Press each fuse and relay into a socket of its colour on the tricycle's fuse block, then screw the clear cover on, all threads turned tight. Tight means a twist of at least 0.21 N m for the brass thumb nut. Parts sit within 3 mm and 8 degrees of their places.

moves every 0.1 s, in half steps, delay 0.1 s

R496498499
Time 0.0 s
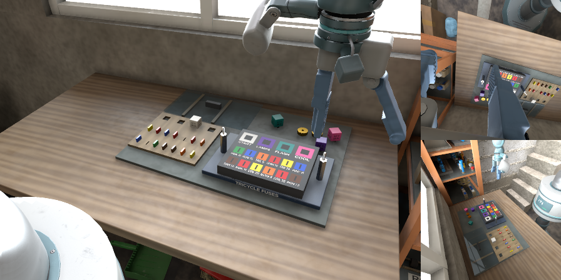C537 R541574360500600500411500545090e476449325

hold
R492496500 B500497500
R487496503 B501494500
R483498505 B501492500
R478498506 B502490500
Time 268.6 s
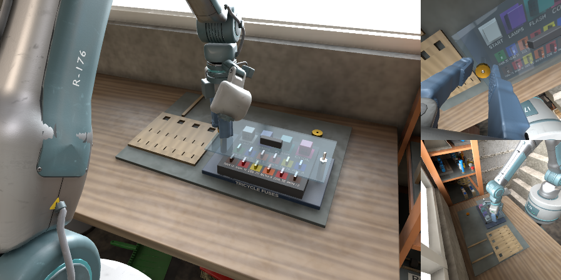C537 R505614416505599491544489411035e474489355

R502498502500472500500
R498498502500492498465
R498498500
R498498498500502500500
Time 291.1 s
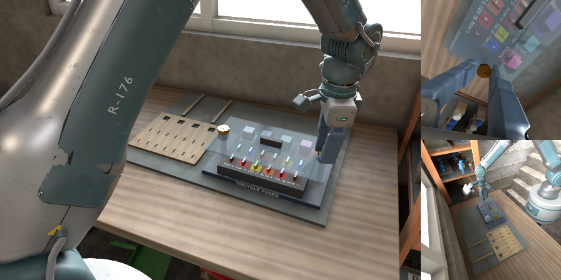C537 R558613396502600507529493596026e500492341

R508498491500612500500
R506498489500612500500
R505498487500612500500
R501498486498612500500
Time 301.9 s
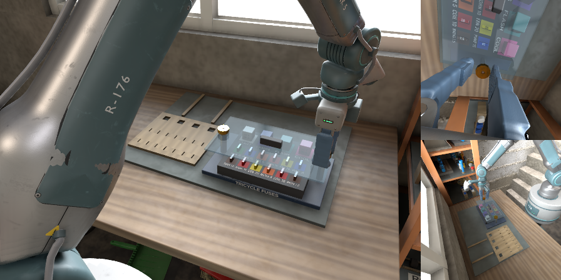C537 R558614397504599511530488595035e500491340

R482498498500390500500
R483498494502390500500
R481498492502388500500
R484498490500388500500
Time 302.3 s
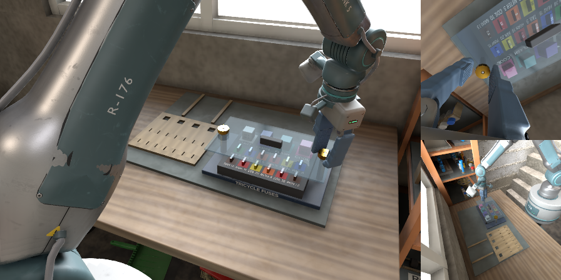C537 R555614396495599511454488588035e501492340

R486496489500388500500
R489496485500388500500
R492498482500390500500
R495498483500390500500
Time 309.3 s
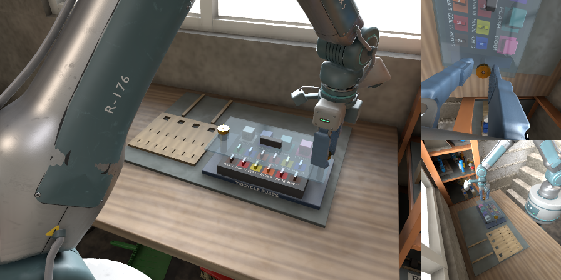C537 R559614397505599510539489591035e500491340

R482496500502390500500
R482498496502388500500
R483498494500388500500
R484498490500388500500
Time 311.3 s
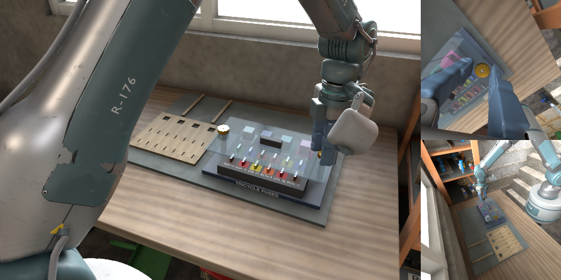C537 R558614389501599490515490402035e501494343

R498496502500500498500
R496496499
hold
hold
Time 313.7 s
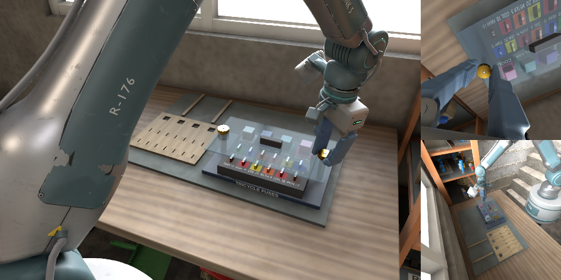C537 R557614396498599511481489597026e501492340

R507496495500612500500
R508496493500612500500
R506496491500612500500
R504496489500612500500
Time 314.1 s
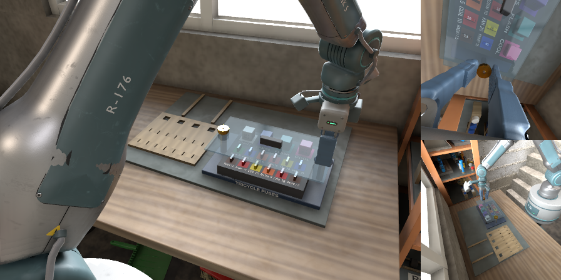C537 R560614396506599510556489582026e499491340

R503496486500610500500
R501496486500610500500
R497496485500612500500
R495496487500602500500
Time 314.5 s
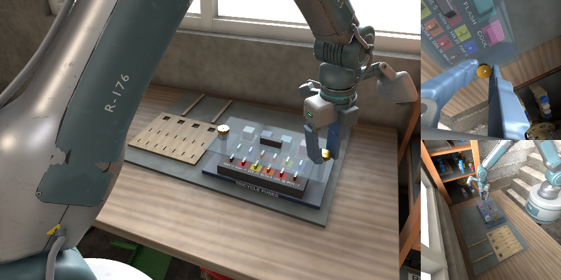C537 R561614393511599503598489518026e499491341

R494496489498584500500
R493496492498558500500
R495496495500528500500
hold
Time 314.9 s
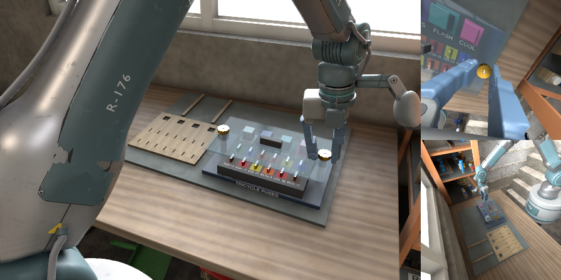C537 R561614391511599497593489465026e499492342

hold
R496496499500498500510
R496496499500498500509
hold
hold
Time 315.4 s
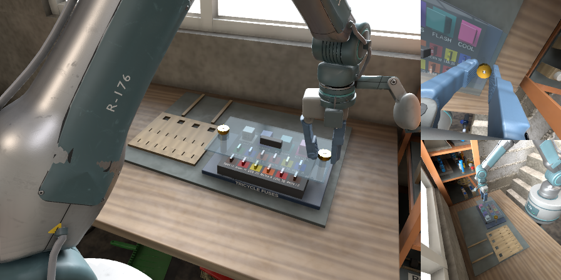C537 R561614391511599497593489465035e499492342

hold
R498496500
R500496498500494500500
R502496502500474500500
R501496506500446500500
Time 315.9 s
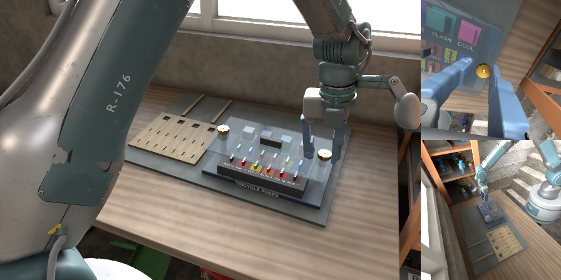C537 R561614391511599497594489467035e499492341

R500498510500418500500
R497498514500400498500
R495496515500390498500
R491496514500388500500
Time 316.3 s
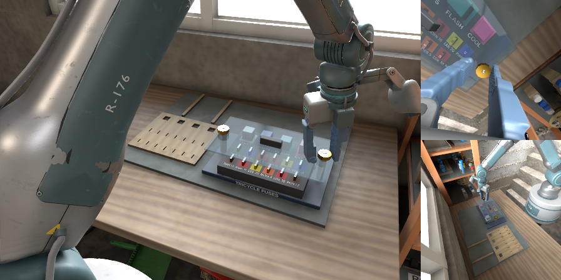C537 R561614394511599503596489526035e499491341

R487498512502388500500
R486498509502388500500
R484496507502388498500
R482496507500388500500
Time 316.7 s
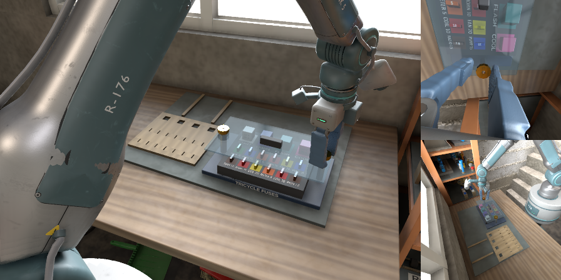C537 R559614396506599510548488587035e499491340

R481498502500388500500
R482498500502390500500
R483496494502390500500
R483496492500388500500
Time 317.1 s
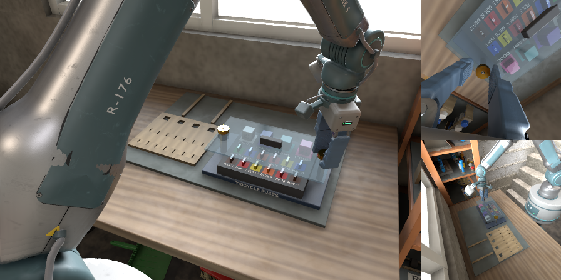C537 R556614397497599512472488595035e501492340

R484498490500388500500
R486498489500388500500
R489498485500388500500
R492498482500390500500
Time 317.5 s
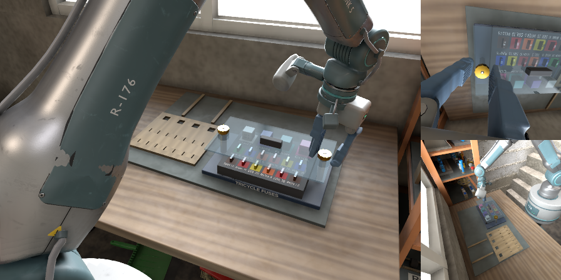C537 R553614395491599506412489546035e502493341

R495498483500390500500
R499496484500390500500
R501496484498388500500
R503498484498388500500
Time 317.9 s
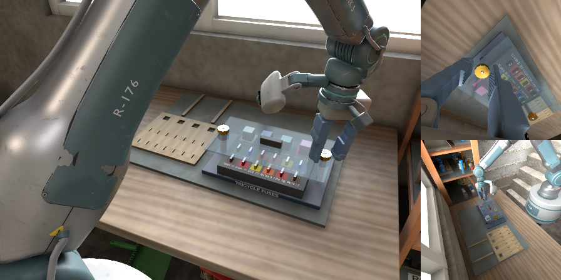C537 R553614391489599498405489470035e502494342

R507498485498388500500
R509498488500390500500
R512496492500390498500
R511496494500392498500
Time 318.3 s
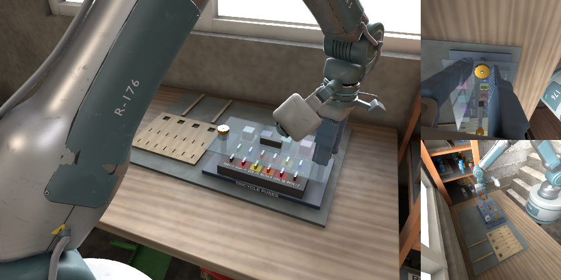C537 R555614389494599491455489411035e501494343

R511496496500406498500
R509498498500428500500
R504498501498458500500
R499498504498484498465
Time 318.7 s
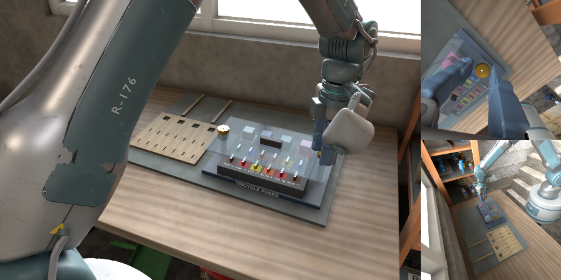C537 R558614388501599490516489402035e501494343

R497498504500498498500
hold
hold
hold
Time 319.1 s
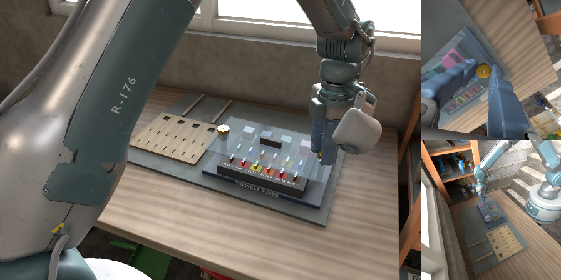C537 R558614389502599490517489402025e500494343

hold
R497496495500506500500
R495496497500528500500
R491496496500556500500
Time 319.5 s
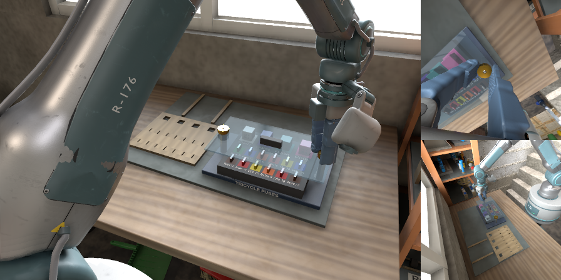C537 R557614389502599489514489402025e500494343

R488496498500584500500
R486496499500604500500
R485496503500614500500
R487496503500616500500
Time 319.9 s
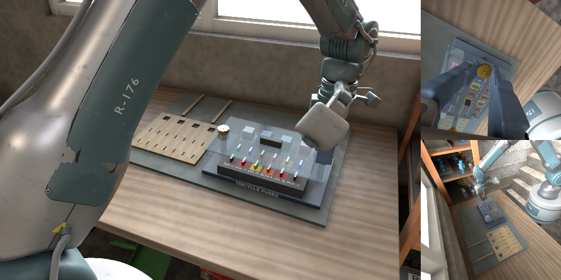C537 R555614390495599491455489412025e502495343

R489496506500616500500
R490496508500616500500
R492496509500618500500
R494496509500618500500
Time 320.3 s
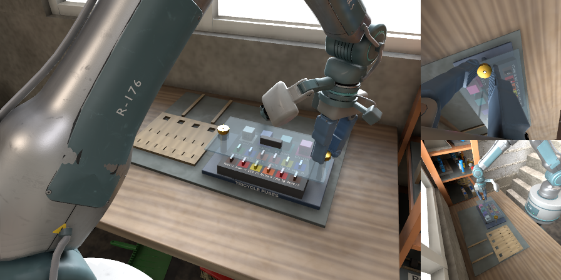C537 R554614392490599497405489472025e502494342

R496496509502616500500
R498496508502616500500
R500496508500616502500
R503496507500618502500
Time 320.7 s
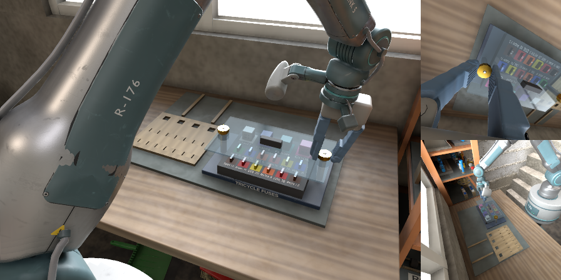C537 R555614395491599506414489550025e502493340

R505496505502618502500
R505496503502616502500
R508496502502616500500
R508496500502616500500
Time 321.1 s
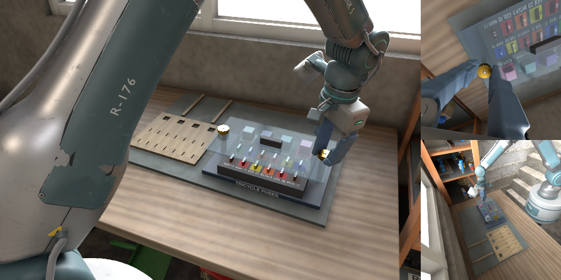C537 R557614396498599511478489597025e501492340

R507496495502616500500
R508496493502616500500
R506496491502618500500
R504496489500618500500
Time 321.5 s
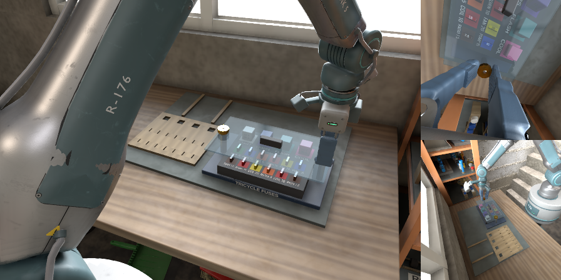C537 R559614395507599510555488583025e499491340

R502496488500616500500
R500496488500610500500
R498496489500584500500
R497496493500554500500
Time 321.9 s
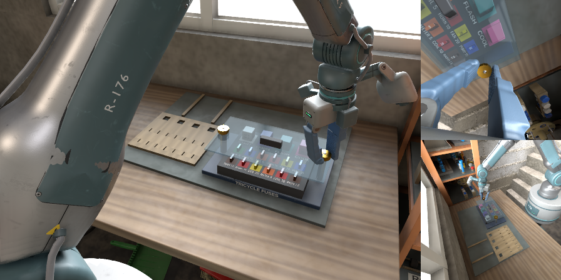C537 R561614393511599503597489520025e498491341

R496496497500528500500
hold
hold
R498496500
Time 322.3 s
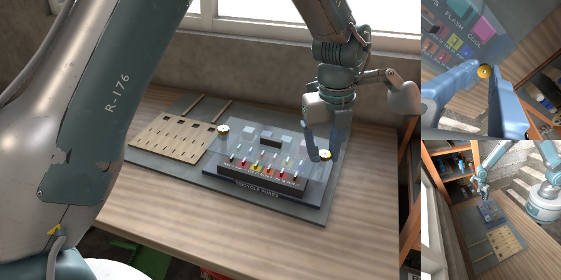C537 R561614393511599501599489504025e499491341

R498496500500502500510
hold
hold
hold
hold
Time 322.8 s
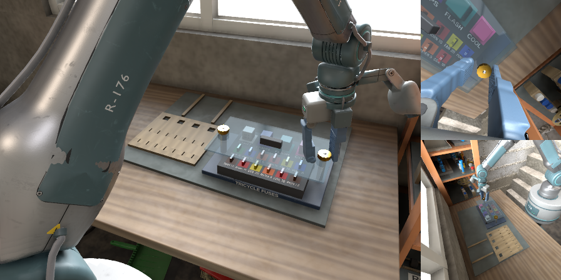C537 R561614393511599501599489503035e499491341

R498492498
R498484498500500500513
R498466500
R498448500500500500512
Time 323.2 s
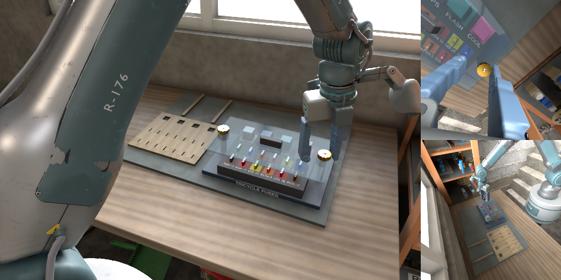C537 R561611393511599501599489503048e498490340

R498426500
R495412497
R489412492
R486426489
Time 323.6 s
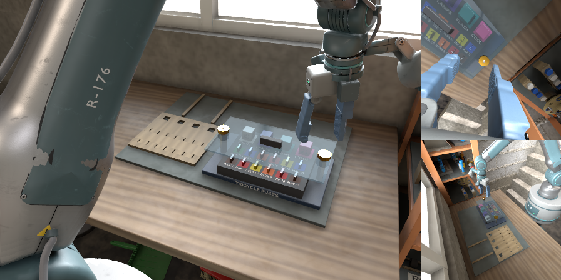C537 R560595392511599501599489503060e492484335

R479456483
R473484480
R479498483
hold
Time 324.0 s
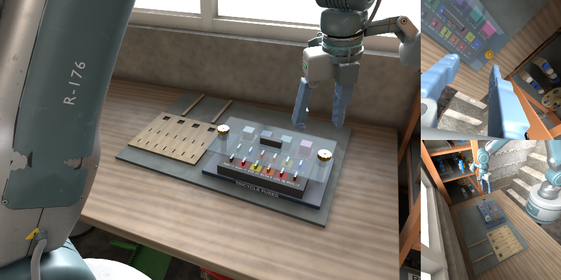C537 R556590389511599501599489503060e488481331

hold
hold
R498498500
hold
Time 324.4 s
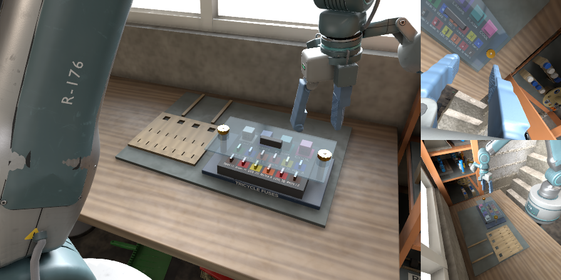C537 R556590389511599501599489503060e488481331

hold
R498498500
hold
hold
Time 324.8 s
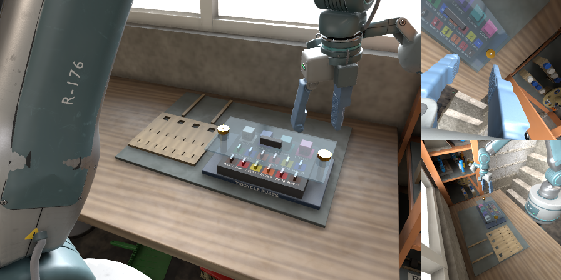C537 R556590389511599501599489503060e488481331

hold
hold
hold
hold
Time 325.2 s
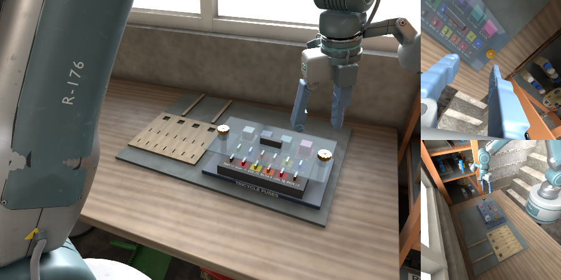C537 R556590389511599501599489503060e488481331

done
